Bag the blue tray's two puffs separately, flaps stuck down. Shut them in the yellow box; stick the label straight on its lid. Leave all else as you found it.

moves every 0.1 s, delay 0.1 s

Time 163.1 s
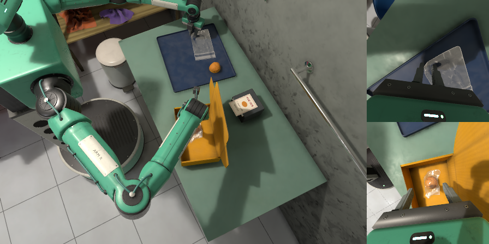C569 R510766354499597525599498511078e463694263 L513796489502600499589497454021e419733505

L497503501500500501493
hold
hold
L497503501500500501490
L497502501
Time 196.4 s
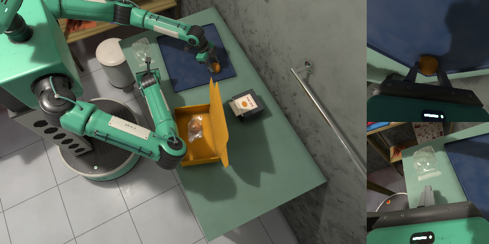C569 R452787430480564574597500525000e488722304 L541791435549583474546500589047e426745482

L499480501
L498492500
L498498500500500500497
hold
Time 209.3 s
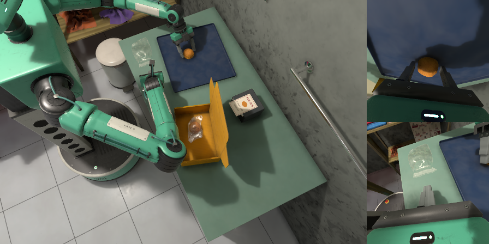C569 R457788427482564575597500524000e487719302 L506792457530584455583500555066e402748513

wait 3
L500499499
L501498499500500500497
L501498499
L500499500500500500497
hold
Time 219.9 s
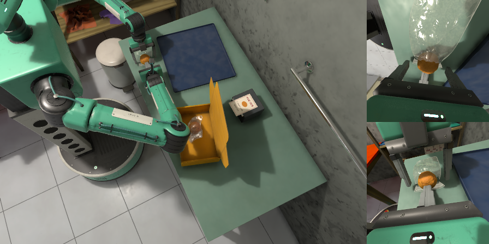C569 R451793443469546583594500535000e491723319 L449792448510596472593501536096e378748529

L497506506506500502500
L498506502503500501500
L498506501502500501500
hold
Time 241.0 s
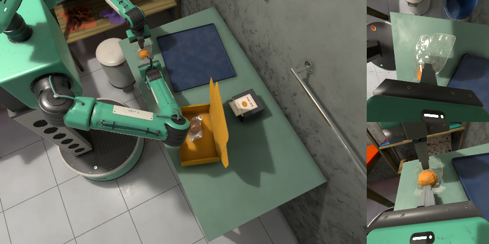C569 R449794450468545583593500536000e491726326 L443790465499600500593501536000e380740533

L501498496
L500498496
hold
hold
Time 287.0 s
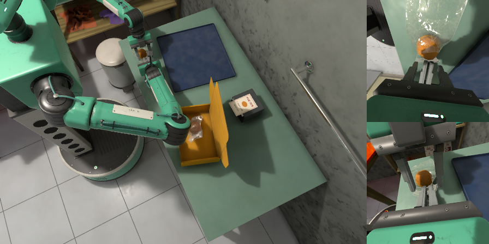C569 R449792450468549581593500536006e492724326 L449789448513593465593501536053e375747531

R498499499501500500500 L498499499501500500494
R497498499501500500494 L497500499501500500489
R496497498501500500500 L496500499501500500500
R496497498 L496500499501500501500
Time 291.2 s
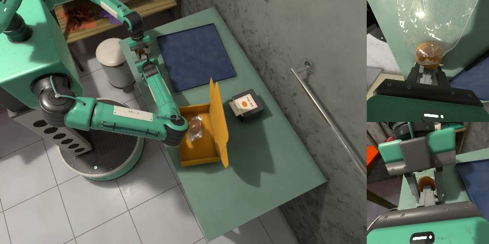C569 R445791455468546583593500536000e490730328 L447795448515590459593500536042e369750531

hold
hold
R498499501 L499502500499500499500
R498499502 L499502500497500499500
R498499504 L499502500497500499500
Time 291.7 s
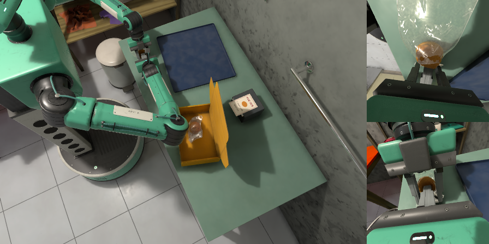C569 R445791455468546583593500536000e490731328 L447795448516590458593500536042e368750531

R499499505 L499502499497499499500
R498499504 L499502499
hold
R499499501
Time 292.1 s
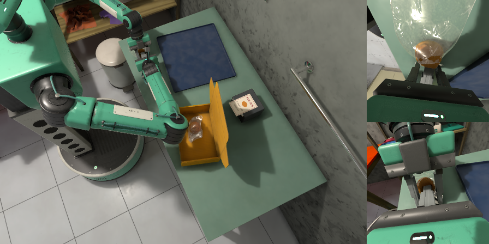C569 R445791457468546583593500536000e490731330 L447795448517588455593501537042e366750532

hold
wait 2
R498500501 L499502499499500499500
R498500502 L499502499497500499500
R497500502 L499502499496500499500
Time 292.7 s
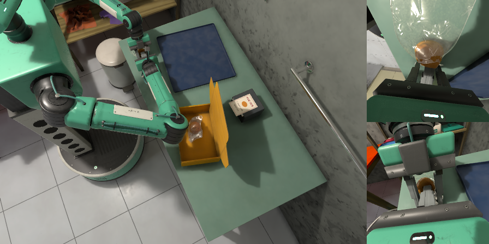C569 R445791457468546583593500536000e490731330 L447795448518587454593500537042e366750532

R497500503 L499502499497500499500
R497500503
R498499503
R498499502
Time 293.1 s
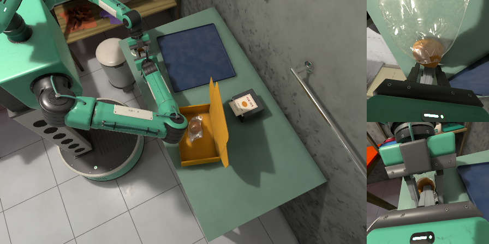C569 R444791458468546583593500536000e489733331 L447795448519585451593501536042e364750532

R498499502
hold
hold
R500500500
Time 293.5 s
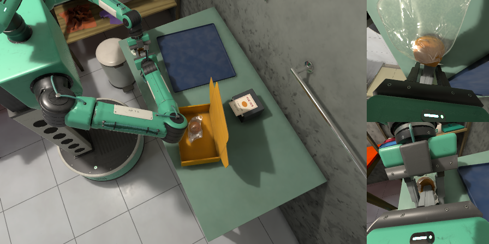C569 R444791459468546583593500536000e489733331 L447795448519585451593501536042e364750532

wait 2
R499499500
hold
R499500501 L499502499498500499500
R498500502501500500500 L499502499497500499500
R497500503 L499502499497500499500
R498500503502500501500 L499502499497500499500
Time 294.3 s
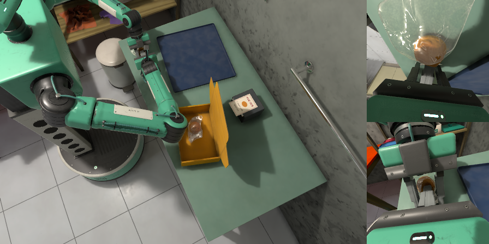C569 R443791460468545583593500536000e489734332 L447795448519583448593501536042e362751533

R498501503 L499502499498500499500
R497501503
R497500503501500500500
R498500502
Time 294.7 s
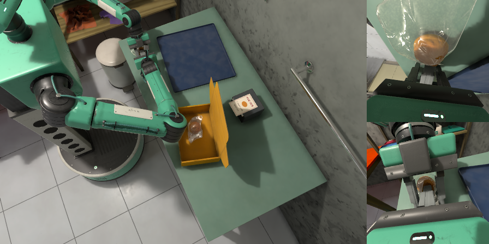C569 R443792461467543584593500536000e488736333 L447795448520582446593501536042e361751533

R498500501501500500500
R499500500
hold
hold
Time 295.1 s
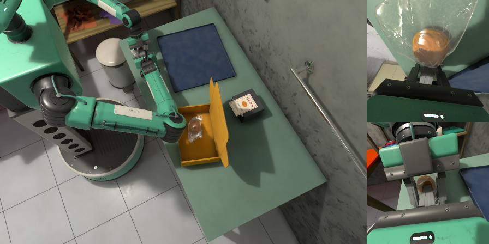C569 R442792462467542584593500536000e488736333 L447795448520582446593501536042e361751533

hold
R498500500 L499502499499500499500
R498500502 L499502499498500499500
R497500503501500500500 L499502499497500499500
R497500504 L500502500497500499500
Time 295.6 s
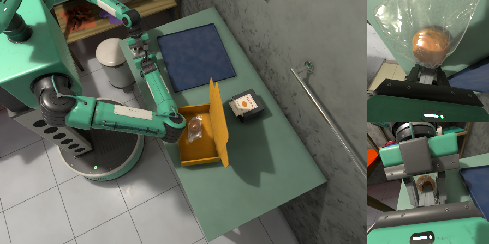C569 R442792462467542585593500536000e488737333 L447795448521580444593501536042e360751533

R497500504
R498500504501500501500
R498500503
R498500502
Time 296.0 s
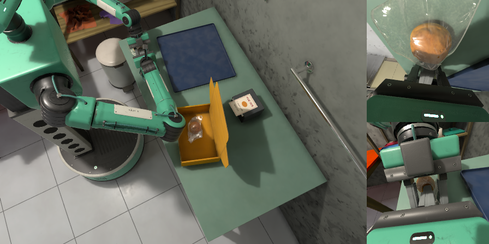C569 R441792464467541585593500536000e487738335 L447795448522579442593501536042e359751533

hold
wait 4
L499500500
L498497501500500500503
L498492503
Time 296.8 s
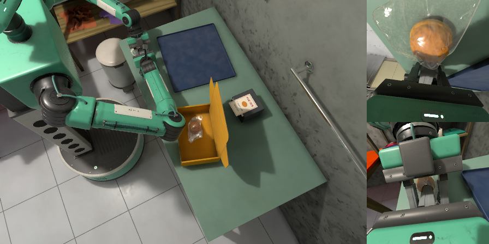C569 R441792465467541585593500536000e487739335 L447795448522579442593501536042e359751533

L498488504500500500506
R499499498 L497485506501500500500
R500499497 L495482508501500500506
R500500497 L495480510
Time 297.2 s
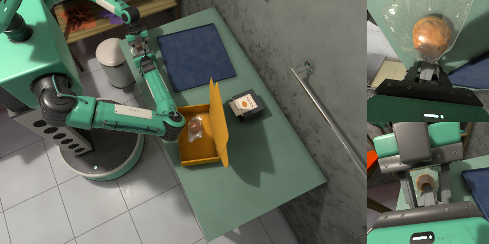C569 R441793464467541585593500536000e487739335 L446790451522579443593501536055e357747535

R500500497 L495480512501500500507
L494481512
R500499498 L494482512502500501511
L493486512503500501500
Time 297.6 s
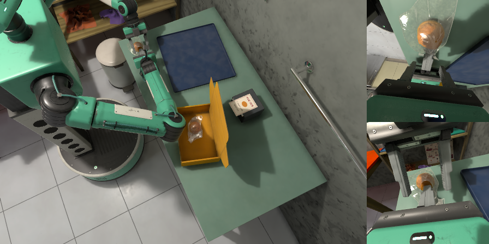C569 R441793464467541585593500536000e487738334 L444783455522580444593500536062e355744538

L492489513504500502507
L492492511504500502500
L494494509503500501500
L497497505
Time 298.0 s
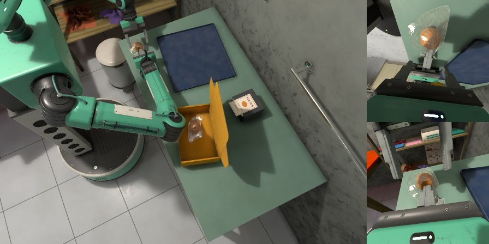C569 R441793464467541585593500536000e487738334 L441778461520583448593501536080e353739540

L499499501501500500500
hold
hold
hold
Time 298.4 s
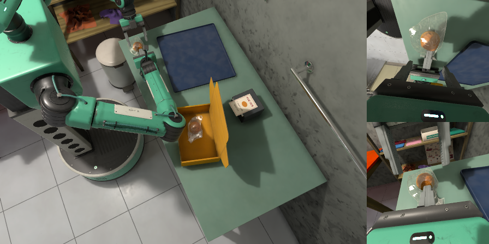C569 R441793464467541585593500536000e487738334 L441777462520584449593500536080e352738541

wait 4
L502501495500500500489
L504503490499500500472
L505504486498500500500
L506505484498500499490e511506496
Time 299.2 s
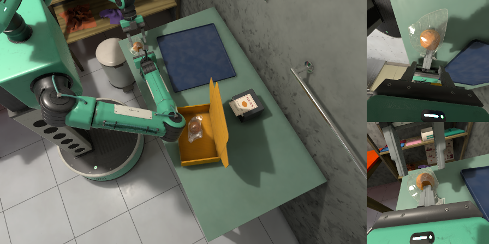C569 R441793464467541585593500536000e487738334 L442778460520583449593501536052e354739540

L506507485e511507495
L505508487499500499500
L503511488
L503512490499500499500
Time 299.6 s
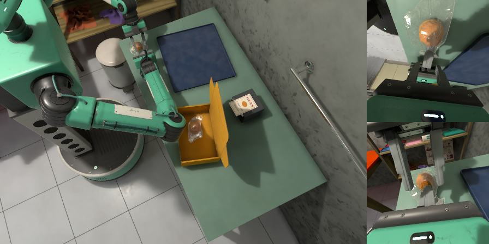C569 R442793464467541585593500536000e487738334 L444781455520582447593501536042e358742538

L502513492
L502513493499500500500
L501513495
L500513497
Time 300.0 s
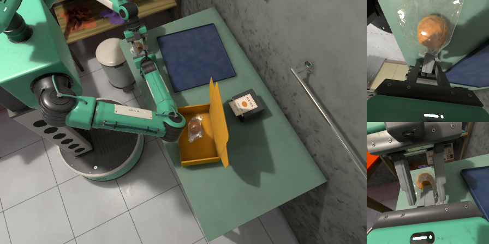C569 R441793464467541585593500536000e487738334 L446787451521581445593501536042e359746536

L499513499
L499512499
L500510499
L500508499
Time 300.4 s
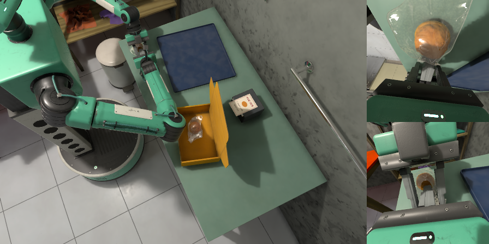C569 R441793464467541585593500536000e487738334 L446793451521581445593501536042e358749534

L500505500
L499503500500500500497
L499503499500500500509
hold
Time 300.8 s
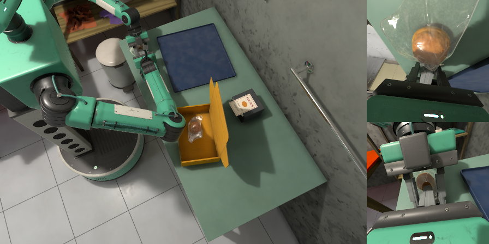C569 R441793463467541585593500536000e487738334 L446795451521581445593501536039e358749534

hold
hold
hold
R499499501
R498499503 L499502500
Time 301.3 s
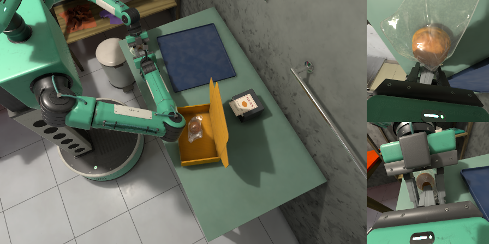C569 R441793464467541585593500536000e487738334 L446795451521581445593501536041e358749534

R497499504
R496499505
R496499506
R496499506
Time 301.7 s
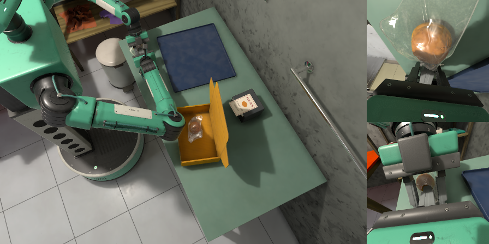C569 R440793466467541585593500536000e486740336 L446795451521581445593501536041e358749534

R497500505
R497499504
hold
hold
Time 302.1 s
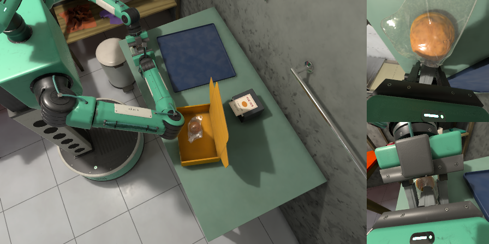C569 R439793468467541585593500536000e486741337 L446795451521581445593501536041e358749534

hold
R500499498
R501499497 L500502498500500500506
R501500496
R501500495 L499502499500500500515
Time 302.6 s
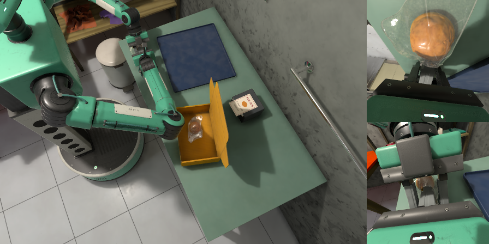C569 R440793467467541585593500536000e486740337 L446795451521581445593501536047e358749534

L499502499
L499502499501500500509
hold
L499502499501500500506
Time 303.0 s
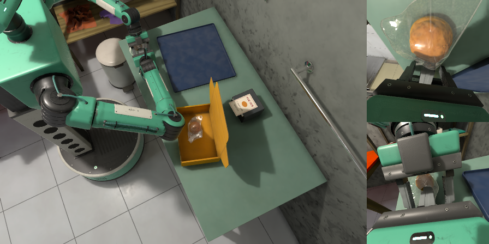C569 R440793466467541585593500536000e486740336 L446795451521581445593501536065e358749534

hold
hold
hold
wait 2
R499499499500500500510
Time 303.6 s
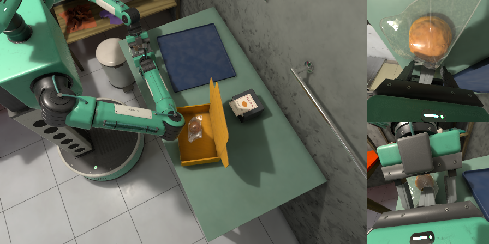C569 R440793466467541585593500536000e486740336 L446795451520581445593501536070e358749534

R499499499500500500507
R500499499
hold
hold
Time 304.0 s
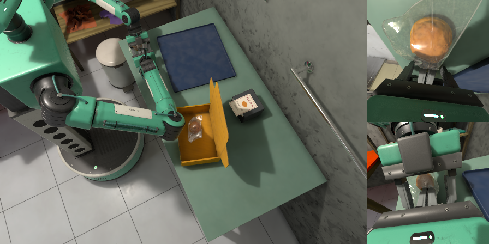C569 R440793466467541585593500536004e486740336 L446795451520581445593501536070e358749534

hold
R499499500500500500507
hold
hold
hold
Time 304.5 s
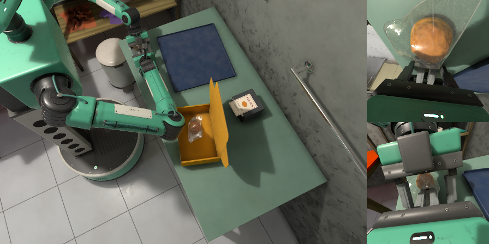C569 R440793466467541585593500536010e486740336 L446795451520581445593501536070e358749534

R499499499500500500507
hold
R500498500
R500498500
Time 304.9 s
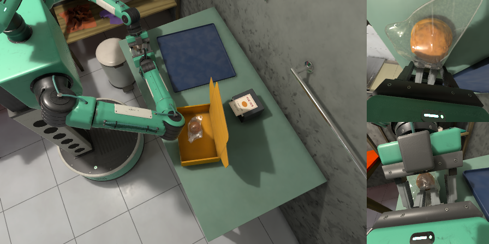C569 R440793466467541585593500537014e487740336 L446795451520581445593501536070e358749534

R500499500501500500510
hold
hold
hold
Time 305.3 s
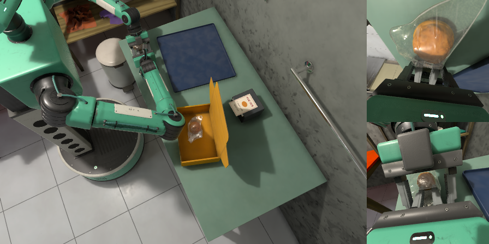C569 R440793466466541585593500537021e487740336 L446795451520581445593501536070e358749534

R499498500500501500507
hold
hold
hold
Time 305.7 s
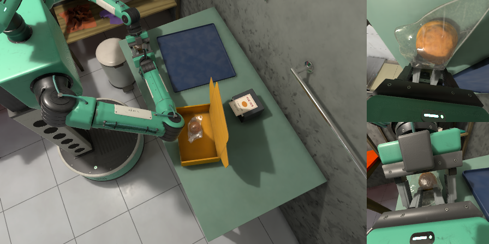C569 R440793466467541585593500536027e486741335 L446795451520581445593501536070e358749534

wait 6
L499499500
L499496501500499499505
L498492502
L497488504500500500504
R499499499 L496482507
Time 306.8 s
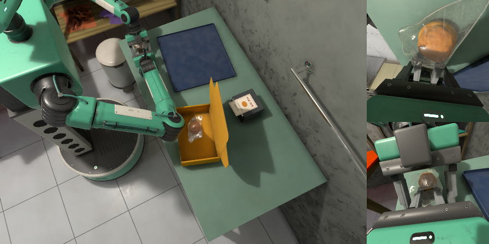C569 R440793466467541585593500536028e486741335 L445793452521581445593501536079e357748535

L496478509501500500505
L495476511502500500500
L495477512
L494482512502500501500
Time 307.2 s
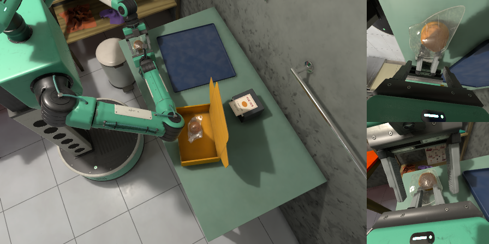C569 R440793466467541585593500536028e486741335 L443783457521582446593500536084e355742538

L493486512503500502500
L494490510503500502500
R500499499500500500503 L495493508503500501500
L497496504
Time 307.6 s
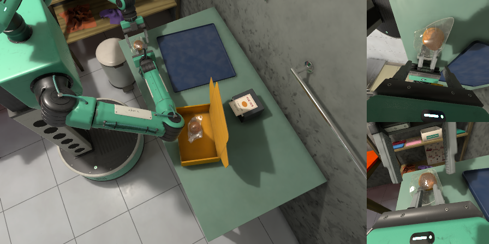C569 R440793466467541585593500536028e486741335 L441779461519584449593501536084e354739540

R499499499500500500506
Re503493505
R499499499500500500507
hold
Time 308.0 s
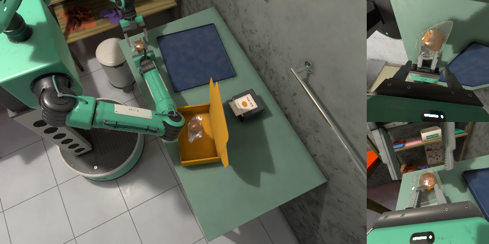C569 R440793466467541585593500536038e487739336 L441778462519585450593501536084e353738541

R499498499500500500506
hold
R499498499500500500508
hold
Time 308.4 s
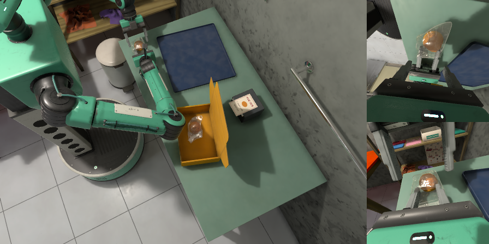C569 R440793466467541585593500536045e487739336 L441778462519585450593501536084e353738541

hold
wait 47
R500499499500500500507
hold
hold
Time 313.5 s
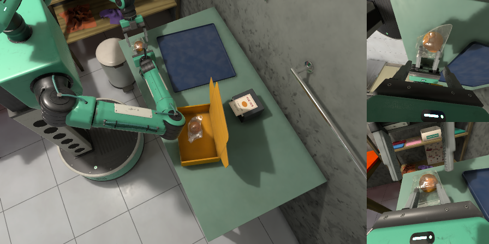C569 R440793466467541585593500536046e487739336 L441778462519585450593501536084e353738541

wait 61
R499499498
R499499497501500499490
R500499496
R500500495500500500490
R501500494500500500490
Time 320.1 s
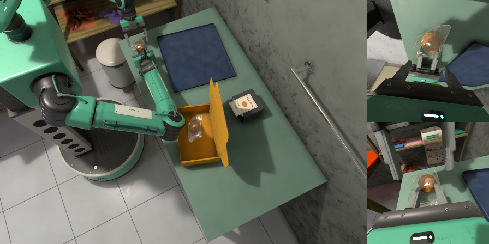C569 R440792465467541585593499536036e487739335 L441778462519585450593501536084e353738541

R501500494500500500490
R501499494500500500484
R500499494500500500490
R500500494500500500495
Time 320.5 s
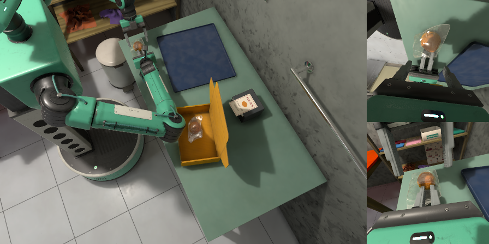C569 R441793463467541585593500536010e487738334 L441778462519585450593501536084e353738541

R500500495500500500493
R500499497500500500495
R500499499
hold
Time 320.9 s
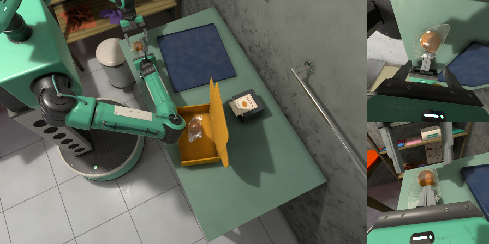C569 R441793461467541585593500536000e487738332 L441778462519585450593501536084e353738541

hold
hold
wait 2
R500497495 L498499503499500500492
R501494492499500500500 L497500508499500499477
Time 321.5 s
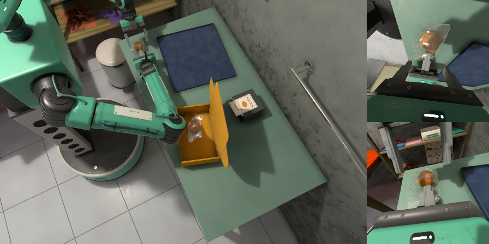C569 R441793461467541585593500536000e487738332 L441778462519585450593501536084e353738541

R502492489496502503500 L496500512498500499500
R501492488495504506500 L496500515497500499486
R501494491495505508500 L496500516496500498500
R500495494495505510500 L496500516497500498486
